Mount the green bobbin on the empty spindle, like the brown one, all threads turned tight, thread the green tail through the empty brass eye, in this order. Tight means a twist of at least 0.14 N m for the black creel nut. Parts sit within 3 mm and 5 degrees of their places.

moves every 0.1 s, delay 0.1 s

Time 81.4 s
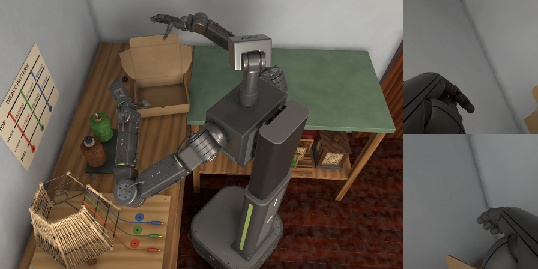C552 R449741592417545466453478585080t512476596i518602596m503603597r490603595l476599577e558771578 L416757520485552584544580459023t512485605i513436605m506464563r492466556l482468550e436777402

B502503463
B503503451
B503504441
B503504433
B503505427
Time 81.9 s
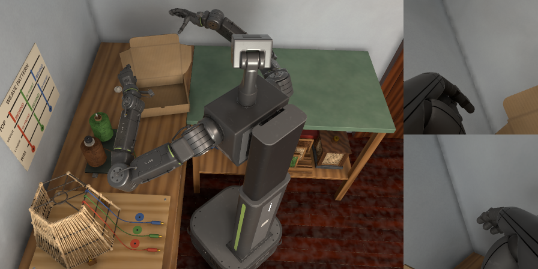C552 R473742608412545482470478593080t512476596i518602596m503603597r490603595l476599577e578771574 L427758543501552586535580451023t512485605i513436605m506464563r492466556l482468550e426778423

B503505423
B504505421
B504505422
B504505425
B503505430
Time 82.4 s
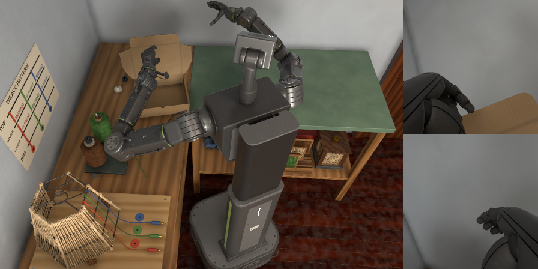C552 R511742621411545505494478597080t512476596i518602596m503603597r490603595l476599577e602771564 L451757571522552583522580444023t512485605i513436605m506464563r492466556l482468550e419778452

B503504438
B502503447
B502503458
B501502470
B501501483
